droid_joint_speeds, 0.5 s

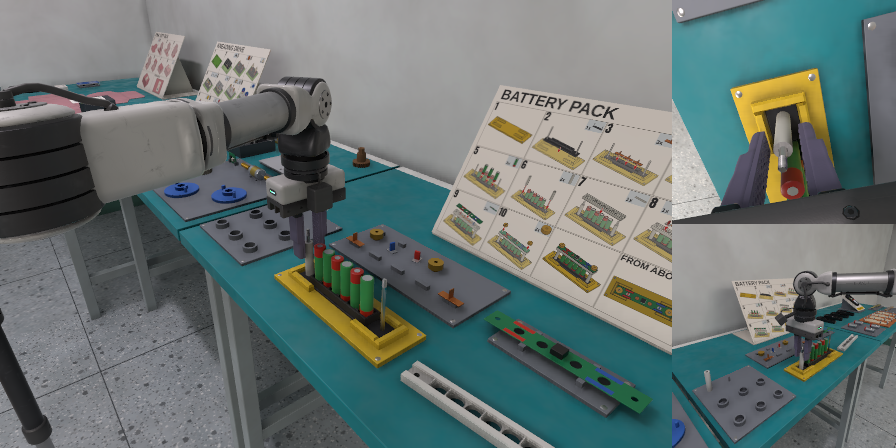R joints 69 96 -91 116 -85 87 -61, 674 -89 58, 0 0 -100, 96 29 0, 26. Torso joints 586. Base. Camera 506 -689 409, 30 84 -45, 94 -34 -1

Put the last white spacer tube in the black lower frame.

[0.01, 0.06, 0.08, -0.01, 0.09, 0.05, -0.01, 0.76, 0.000, 0.000, 0.000, 0.000]
